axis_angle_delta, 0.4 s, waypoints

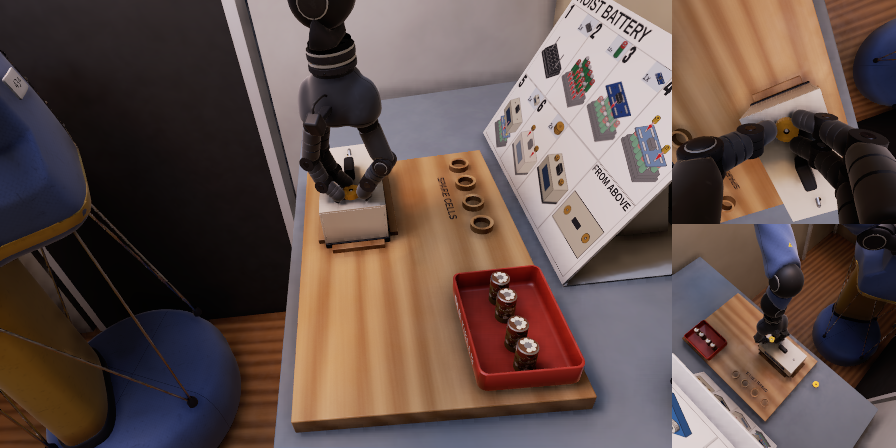R 536 -541 121, 0 0 -100, -57 82 -1, 14, tips 0 -19 176, 15 17 178, -15 17 178. Base. Camera 287 -1038 515, 30 71 -64, 86 -50 -15

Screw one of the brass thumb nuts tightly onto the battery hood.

position: -0.3 0.0 0.0; rotation: 0.00 0.00 -1.00 43.3; gripper: 0.0; thumb: 0.0 0.7 -0.2; index: 0.0 -0.3 -0.1; middle: 0.0 -0.4 -0.1
base: 0.0 0.0 0.0
